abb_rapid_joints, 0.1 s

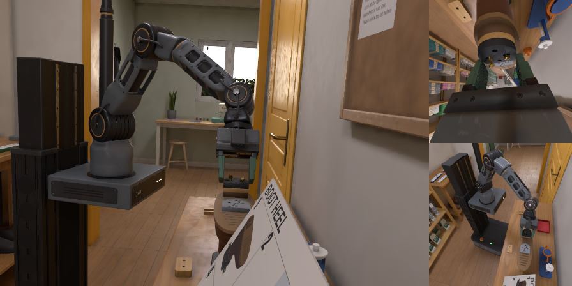R joints 24 30 93 -36 45 -101, 526 -294 212, 10 -50 -86, 98 18 1, 55. Torso joints 505. Base. Camera 637 -1034 390, -21 97 -14, 97 22 5
MoveAbsJ [24.0,29.7,92.8,-36.3,44.6,-101.0], vmax, fine, tool0;
g_MoveTo 55.1;
Set_torso [505.5];
Set_base [0.0,0.0,0.0];

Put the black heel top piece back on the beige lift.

MoveAbsJ [24.1,29.9,92.8,-36.3,44.4,-100.9], vmax, fine, tool0;
g_MoveTo 72.1;
Set_base [0.1,0.0,0.0];
